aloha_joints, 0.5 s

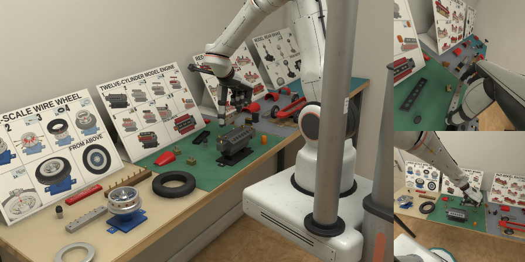R joints 1 11 120 -65 53 90, 575 -127 106, 1 0 -100, 35 -94 0, 81, tips 21 -4 177, 21 133 178, 9 63 91, -14 58 81, -31 58 73. Torso joints 527. Base. Camera -509 821 641, 75 -54 -38, -60 -80 -5
[0.024, 0.198, 2.087, -1.136, 0.926, 1.574, 0.59, 0.021, -0.004, 0.177, 0.021, 0.133, 0.178, 0.009, 0.063, 0.091, -0.014, 0.058, 0.081, -0.031, 0.058, 0.073, 0.527, 0.000, 0.000, 0.000]

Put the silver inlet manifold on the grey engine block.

[-0.149, -0.002, 2.203, -1.094, 1.179, 1.582, 0.48, 0.022, 0.023, 0.179, 0.022, 0.106, 0.179, 0.009, 0.064, 0.088, -0.014, 0.061, 0.079, -0.030, 0.059, 0.072, 0.527, 0.000, 0.000, 0.000]
